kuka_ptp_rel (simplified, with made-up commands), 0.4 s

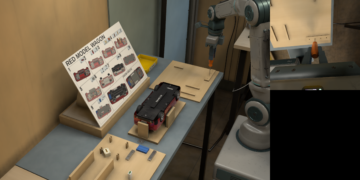R joints 19 9 -27 111 5 61 -48, 367 -287 129, 1 -1 -100, 0 -100 1, 17. Torso joints 369. Camera -48 1219 983, 40 -72 -57, -88 -48 -2

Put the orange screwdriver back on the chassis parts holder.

PTP_REL {A1 0.19, A2 0.53, A3 0.05, A4 0.72, A5 0.33, A6 -1.19, A7 -0.35}
GRIP(0.4)
